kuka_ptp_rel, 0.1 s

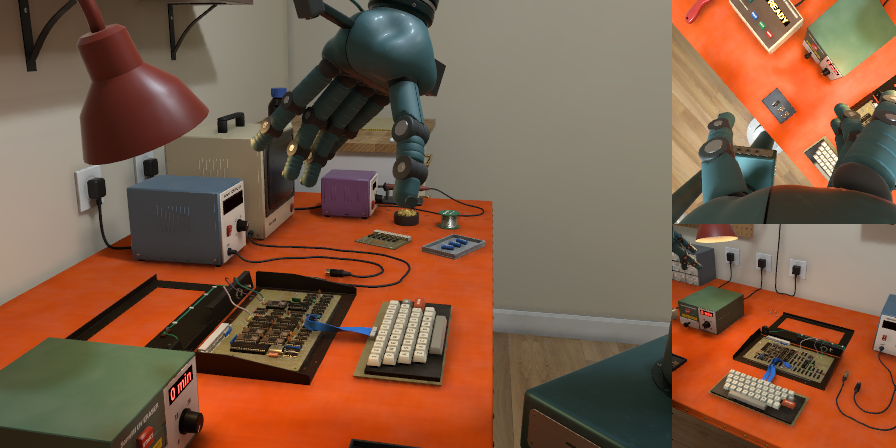R joints -57 0 121 -22 39 67, 175 422 310, -8 41 -91, 99 11 -3, 124, tips 0 -73 145, 35 103 129, 12 69 147, -12 69 147, -35 103 129. Camera -307 740 429, 81 -51 -27, -53 -85 0

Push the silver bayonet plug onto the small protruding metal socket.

PTP_REL {A1 2.82, A2 0.11, A3 1.45, A4 0.02, A5 -1.70, A6 -1.18}
GRIP(105.9)
SET_thumb({thumb_x 0.0, thumb_y 2.7, thumb_z -0.7})
SET_middle({middle_x 0.0, middle_y -4.2, middle_z -0.8})
SET_ring({ring_x 0.0, ring_y -4.2, ring_z -0.8})
